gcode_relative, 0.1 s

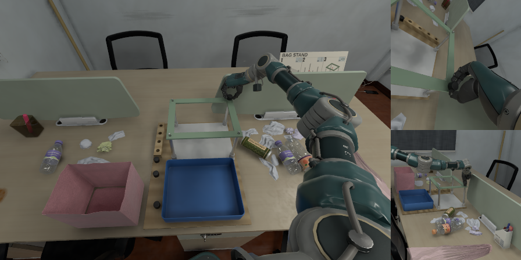R 652 -455 966, 18 -5 -98, 67 74 8, 21, tips 15 28 125, 24 64 125, 6 64 126, -10 42 59, -22 41 53. Base. Head -24 49. Camera 125 -38 1469, 60 -26 -76, -41 -91 0

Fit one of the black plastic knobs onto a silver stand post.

G91 G1 X0.0 Y0.0 Z0.0 A0.0 B0.0 C0.0 S23.6
M100 (thumb) -0.2 -1.9 0.2
M100 (middle) 0.0 1.6 0.3
